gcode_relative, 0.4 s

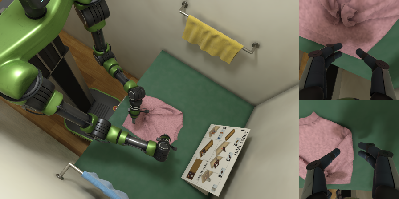R 641 -106 876, 0 0 -100, 0 -100 0, 44, tips 0 -31 145, 12 30 146, -12 30 146. L 412 -8 875, 0 1 -100, 31 -95 0, 33, tips 0 25 145, 12 -24 147, -12 -25 146. Base. Camera 537 -327 2170, -6 34 -94, 91 40 9

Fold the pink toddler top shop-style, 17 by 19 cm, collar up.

T1 G91 G1 X9.8 Y-1.1 Z-13.1
T2 G91 G1 X-9.0 Y-30.9 Z-8.7 A0.1 B-0.1 C-13.0 S33.2
